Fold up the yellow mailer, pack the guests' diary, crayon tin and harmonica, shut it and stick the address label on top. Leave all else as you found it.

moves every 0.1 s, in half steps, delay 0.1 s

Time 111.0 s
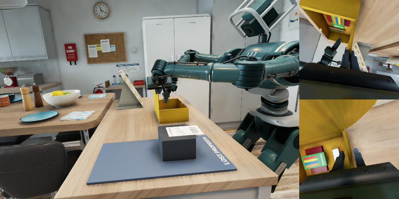C513 R523564517465594497493500600030e578496582 L508539465495558582400500494005e577514385

R495454549466516468500 L500516500
R480468562458520462500 L498516501499498498500
R476474564455522461500
R473476563455522461500
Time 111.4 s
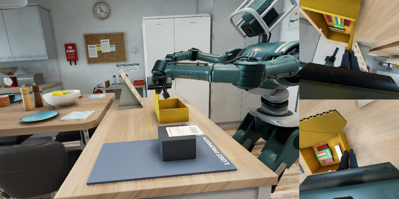C513 R523551527484596478507524597000e586497591 L508539465495557582400499494005e577514385

R469478559457520464500
R450474537465516471500
R429470512478512480500
R415470488490506490500
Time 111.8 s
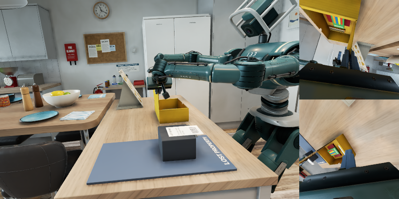C513 R514545537502588452528545585000e582501587 L508539465495557582400499494005e577514385

R413472476e430488400
R428478474
R462488485
R486500496
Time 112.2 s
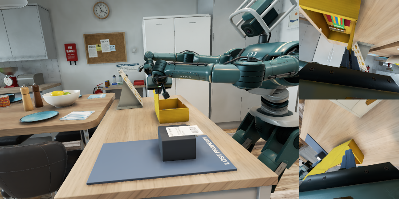C513 R499540532504586449530547583000e571499570 L508539465495557582400499494005e577514385

hold
R497502499
R500502488
R504500463
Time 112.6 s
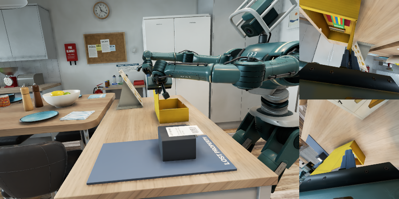C513 R498540532503586450530547583000e571499570 L508539465495557582400499494005e577514385

R518500451497502499500
R539500464492504498500
R555502487485508494500
R560510501481510490500e545510571
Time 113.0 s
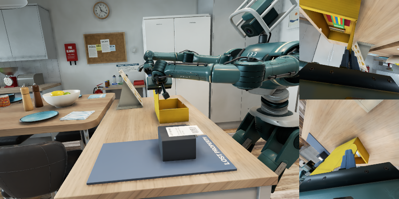C513 R504540525503585447533549581000e575500579 L508539465495557582400499494005e577514385

R557518495480512488500
R551518481477512488500
R540510461474512487500
R520504445473512485500
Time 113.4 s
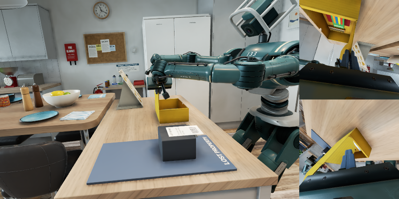C513 R516542522503576435543558569000e583504589 L508539465495557582400499495005e577514385

R511504450479510487500 L504516500497496506500
R517508470489504492500 L519514501496498525500
R528514493 L531514503494500542500e538498442
R531518503 L538514502495500549500e544496439
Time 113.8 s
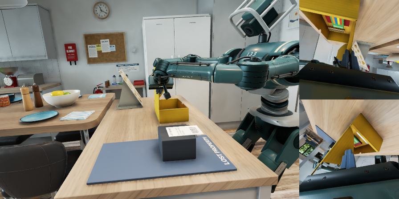C513 R520544514505567426552562559000e584507591 L511539465487556582401487493005e581514378

R531522503 L540516503494500551500e546500442
R529526502e520504519 L538518502496500550500
R529528502e519502517 L536522503496502550500
R527530503 L534526504496502550500
